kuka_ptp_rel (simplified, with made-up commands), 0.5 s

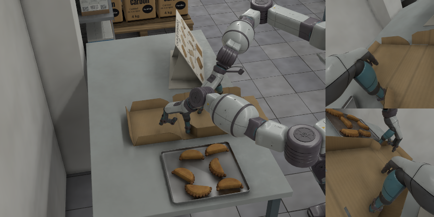R joints 132 65 -103 119 67 -50 37, 710 -227 18, 1 1 -100, 90 44 1, 82, tips 21 -13 151, 22 125 154, 9 54 93. L joints 120 22 -86 81 64 -53 33, 914 -89 37, 8 -6 -99, -84 54 -10, 75, tips 21 7 153, 22 -123 155, 8 -54 93. Torso joints 293. Base. Camera 1153 1310 1195, -11 -79 -60, -98 17 -5

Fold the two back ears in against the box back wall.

R: PTP_REL {A1 0.06, A2 0.00, A3 0.03, A4 0.01, A5 0.06, A6 -0.05, A7 -0.02}
R: GRIP(66.8)
L: PTP_REL {A1 0.44, A2 1.60, A3 -0.79, A4 7.93, A5 -3.64, A6 -2.53, A7 7.19}
L: SET_thumb({thumb_x 1.1, thumb_y -0.4, thumb_z 0.1})
